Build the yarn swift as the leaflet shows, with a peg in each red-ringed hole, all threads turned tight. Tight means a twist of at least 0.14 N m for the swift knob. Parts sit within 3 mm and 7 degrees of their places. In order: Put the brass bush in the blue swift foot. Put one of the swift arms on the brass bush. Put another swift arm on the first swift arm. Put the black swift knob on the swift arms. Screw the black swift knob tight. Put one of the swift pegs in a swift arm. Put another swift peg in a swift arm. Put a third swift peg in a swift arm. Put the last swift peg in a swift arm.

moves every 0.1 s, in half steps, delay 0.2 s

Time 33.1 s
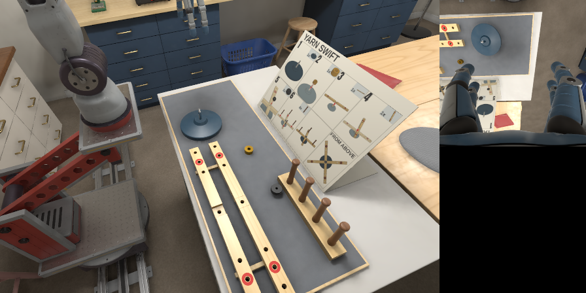C549 R476570437500600500466500594126t518426647i518574647m482574647r482426647e387486413

hold
B500497500
B500488500
B500475500
B500462500
B500451500
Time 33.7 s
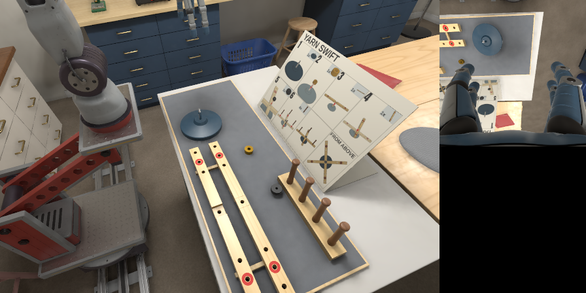C549 R477570435500600500466500594126t518426647i518574647m482574647r482426647e388486411

B500443500
B500436500
B500431500
B500429500
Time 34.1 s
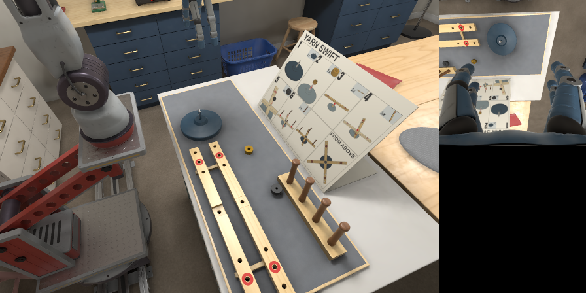C549 R484570416500600500466500594126t518426647i518574647m482574647r482426647e394486394

B500430500
B500434500
B500439500
B500447500
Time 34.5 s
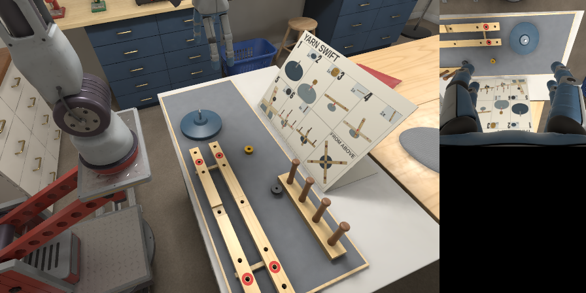C549 R494570389500600500466500594126t518426647i518574647m482574647r482426647e404486368

B500456500
B500468500
B500480500
hold
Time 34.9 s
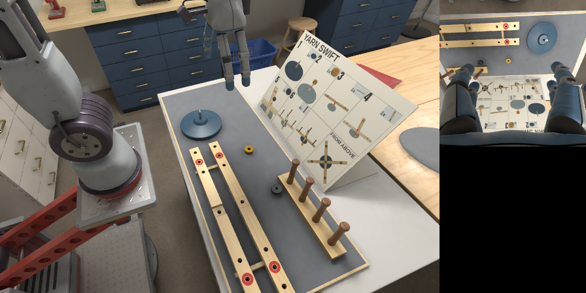C549 R501570370500600500466500594126t518426647i518574647m482574647r482426647e411486347

hold
hold
hold
hold
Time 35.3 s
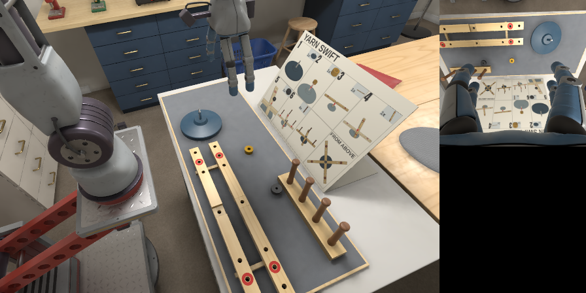C549 R502570367500600500466500594126t518426647i518574647m482574647r482426647e413486342

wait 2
R500502500e502492500
Re506484500
Re506478500
Re508474501
Re510470501
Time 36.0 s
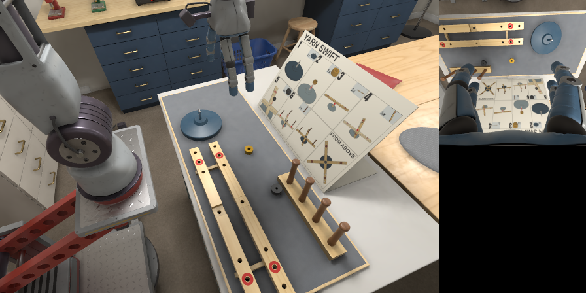C549 R502570367500600500466500594126t518426647i518574647m482574647r482426647e413485342

R502500500e512466503
Re514464503
Re514462503
Re514460503
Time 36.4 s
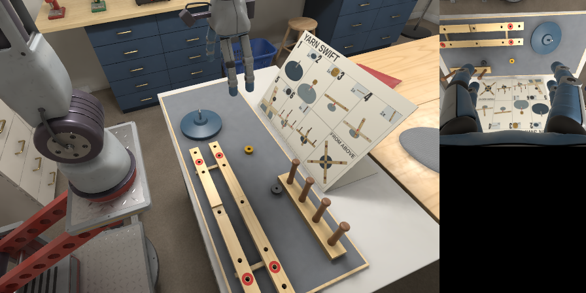C549 R502570367500600500466500594126t518426647i518574647m482574647r482426647e415479343

R500502502e516460503
Re516460503
Re518460503
Re518460503
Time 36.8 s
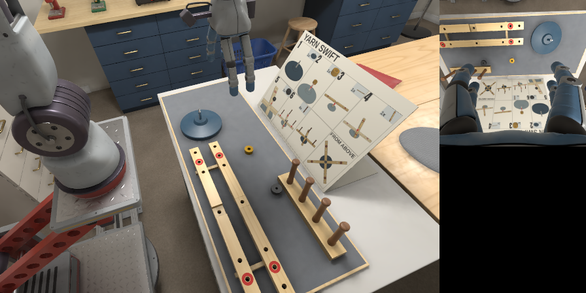C549 R502570367500600500466500594126t518426647i518574647m482574647r482426647e418471343

Re518462503
R500500500e518464503
Re518466503
Re516468503
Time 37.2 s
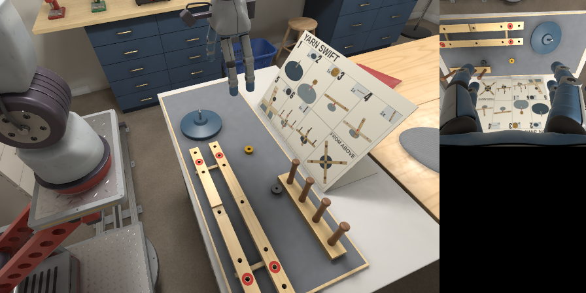C549 R502570367500600500466500594126t518426647i518574647m482574647r482426647e422463344

Re516472503
R500498500e514474503
Re510480501
Re508484501
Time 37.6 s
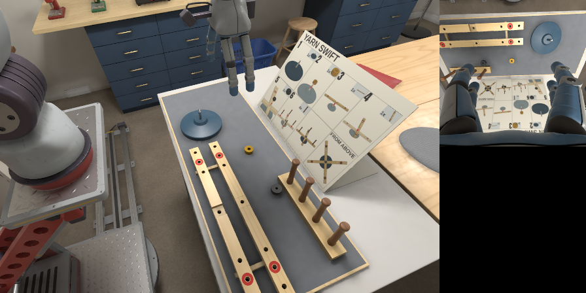C549 R502570367500600500466500594126t518426647i518574647m482574647r482426647e426457345

hold
Re502490500
R500498500
hold
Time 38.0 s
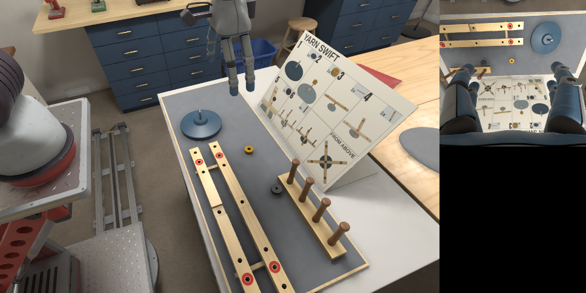C549 R502570367500600500466500594126t518426647i518574647m482574647r482426647e428454345

hold
R500502500
hold
hold
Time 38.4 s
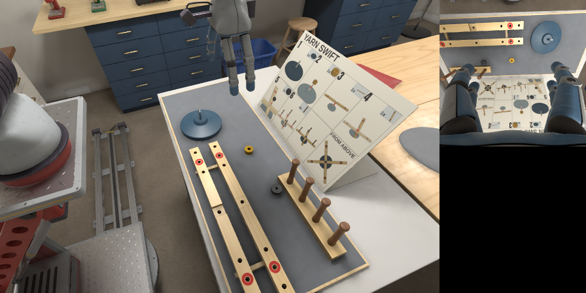C549 R502570367500600500466500594126t518426647i518574647m482574647r482426647e428453345

hold
R504514500500504500500t500502500i500498500m500498500r500502500
R510530501500508500500t500505500i500495500m500495500r500505500
R514542501500510500500t500508500i500492500m500492500r500508500
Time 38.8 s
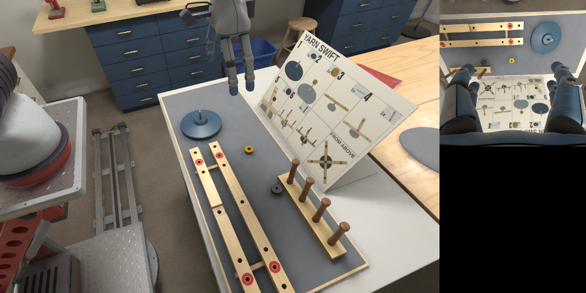C549 R502570367500600500466500594126t518426647i518574647m482574647r482426647e428453345

R514540503500510500500t500510500i500490500m500490500r500510500
R516544503500512500500t500510500i500490500m500490500r500510500
R518548503500514500500t500508500i500489500m500489500r500511500
R518550501500514500500t500506500i500489500m500489500r500511500
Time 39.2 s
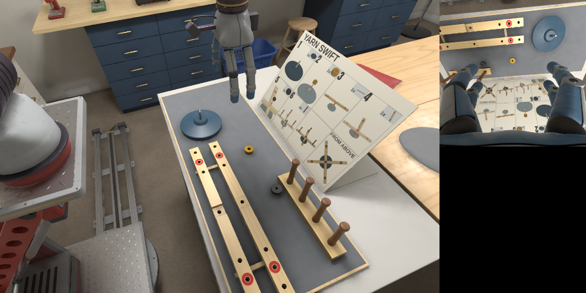C549 R505577367500600500472500596114t518435647i518565647m482565647r482435647e433456347

R518550503500514500500t500505500i500489500m500489500r500511500
R518550503500514498500t500506500i500489500m500489500r500511500
R518552503500514498500t500507500i500489500m500489500r500511500
R518552501500512500500t500508500i500489500m500489500r500511500
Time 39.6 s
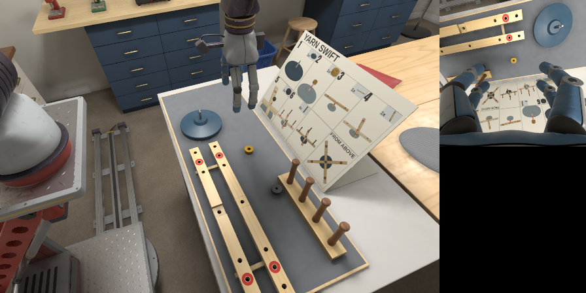C549 R508587368499600500481500598091t518444647i518552647m482552647r482448647e441460349

R518552501500512500500t500508500i500489500m500489500r500511500
R518552503500514500500t500509500i500489500m500489500r500511500
R518552503500514500500t500509500i500488500m500488500r500512500
R520552504500514498500t500509500i500495500m500495500r500505500
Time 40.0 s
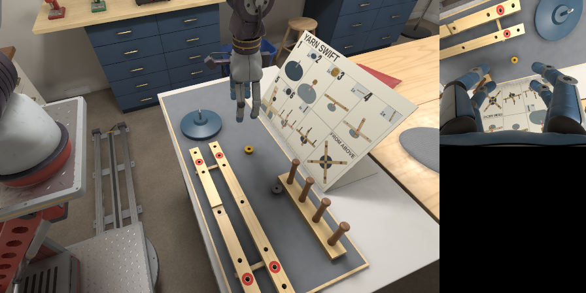C549 R512598368500600500490500600069t518454647i518539647m482539647r482461647e450466351

R518550503500514498500t500509500i500495500m500495500r500505500
R516550503500514500500t500510500
R518552503500512500500t500506499
R518550501500512500500t500502499i500498499m500498499r500502499
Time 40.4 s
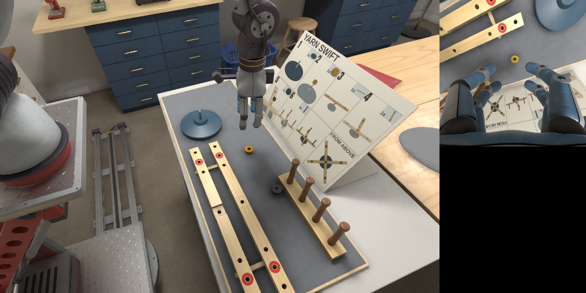C549 R516608369500600500500500600048t518465647i518529647m482529647r482471647e457472353

R516548501500512500500t500502500i500499500m500500499r500500499
R514546501500512498500
R512544503500512498500
R510538503500510500500t500501500
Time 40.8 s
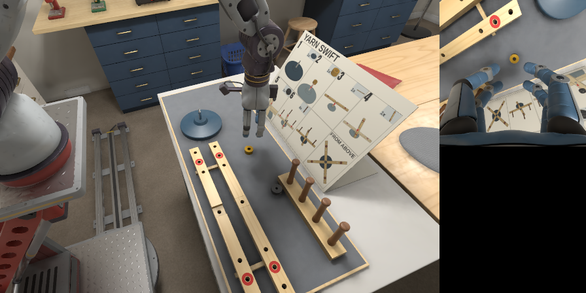C549 R519618369499600500509500600040t518471646i518527647m482527646r482473646e465480355

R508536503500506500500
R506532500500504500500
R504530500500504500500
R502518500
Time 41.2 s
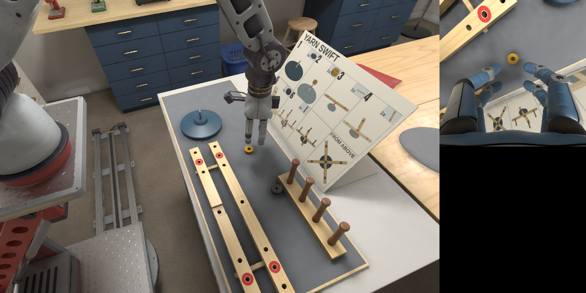C549 R521626370500600500516500599038t518473647i518527647m482527646r482473646e469486356

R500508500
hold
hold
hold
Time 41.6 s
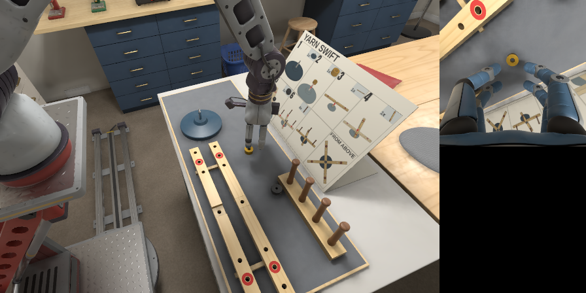C549 R522631370500600500518500598038t518473647i518527647m482527646r482473646e472489357

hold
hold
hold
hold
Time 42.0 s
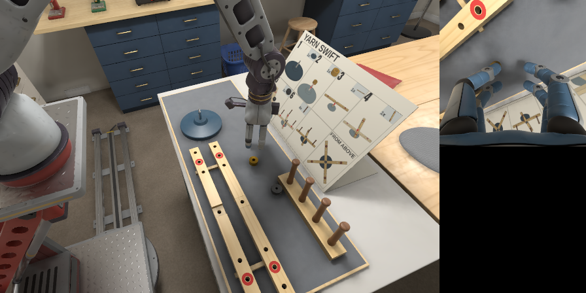C549 R522631370500600500518500598038t518473647i518527647m482527646r482473646e472489357

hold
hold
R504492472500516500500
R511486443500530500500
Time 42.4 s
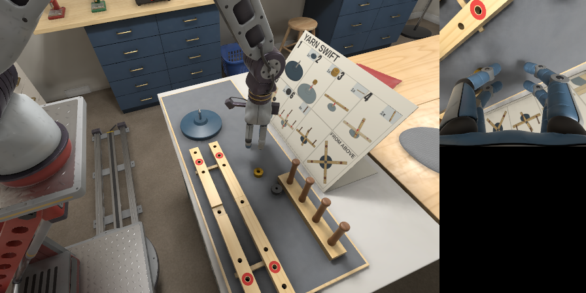C549 R522631370500600500518500598038t518473647i518527647m482527646r482473646e472489357

R514482425500538500500
R512490429500538500500
R509504437500532500500
R508518446500524500500
